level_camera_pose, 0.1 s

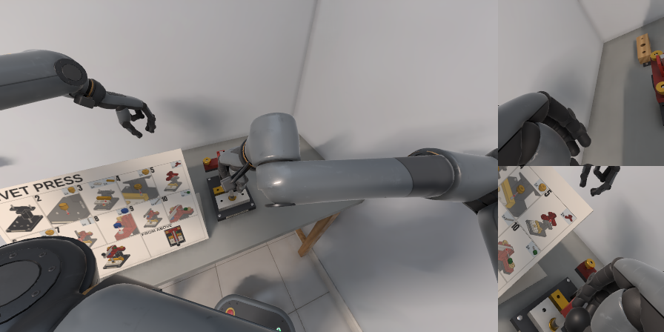R -39 351 276, 1 100 0, -62 0 78, 29, tips 16 25 123, 26 70 125, 6 69 125, -14 43 57. L -334 303 447, 0 100 0, -55 0 -84, 19, tips 17 -29 123, 25 -65 124, 6 -65 125, -13 -40 66. Base. Head 14 46. Camera 1334, 0 72 69, 100 0 0
R490588319501600500438500578029t500500500i500500500m500500500r500500500 L416576362500600500445500416019t500500500i500500500m500500500r500500500 B500500500 E500500

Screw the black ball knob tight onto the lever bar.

R490588319500600500410500543035t500497500i500503500m500504500
